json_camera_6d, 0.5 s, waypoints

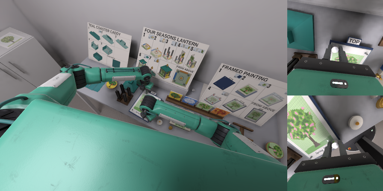R 25 147 764, 0 50 87, 59 70 -40, 24. L 9 -30 866, 0 50 87, 87 43 -25, 24. Base. Camera 772, 0 -50 -87
{"right": {"position": [0.025, 0.147, 0.764], "rotation": [0.808, -0.510, 0.297, 0.590, 0.700, -0.403], "gripper": 0.024}, "left": {"position": [0.009, -0.030, 0.866], "rotation": [0.494, -0.755, 0.432, 0.870, 0.427, -0.249], "gripper": 0.024}, "base": [0.000, 0.000, 0.000]}

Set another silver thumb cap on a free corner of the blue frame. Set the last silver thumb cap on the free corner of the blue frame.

{"right": {"position": [0.025, 0.146, 0.763], "rotation": [0.812, -0.505, 0.293, 0.584, 0.703, -0.406], "gripper": 0.045}, "left": {"position": [0.009, -0.030, 0.865], "rotation": [0.499, -0.752, 0.431, 0.867, 0.431, -0.251], "gripper": 0.045}, "base": [0.000, 0.000, 0.000]}
